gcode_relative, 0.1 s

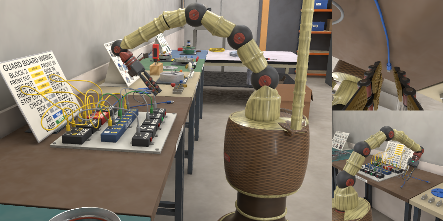R 497 -270 929, -61 20 -76, 4 -96 -28, 24. Base. Camera 851 1497 1322, -22 -94 -27, -97 23 1

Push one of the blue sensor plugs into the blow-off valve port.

G91 G1 X-9.0 Y-0.5 Z-2.2
